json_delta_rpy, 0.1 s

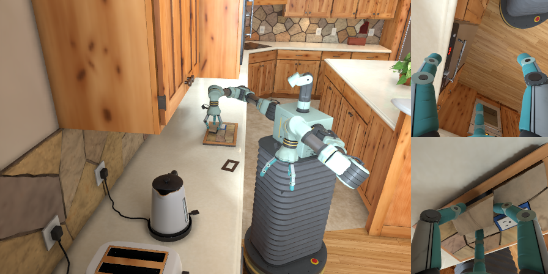R 327 -491 52, 0 0 -100, -100 2 0, 58, tips 0 -37 147, 31 18 146, -34 19 146. L 363 319 148, 17 5 -98, -89 -42 -18, 142, tips 0 82 147, 71 -41 147, -71 -41 147. Base. Camera 1100 1232 891, -34 -83 -44, -92 38 1

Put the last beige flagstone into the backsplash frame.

{"right": {"position": {"x": 0.8, "y": -0.6, "z": 0.1}, "rotation": {"roll": -0.2, "pitch": 1.2, "yaw": 0.0}, "grip": 0.30}}
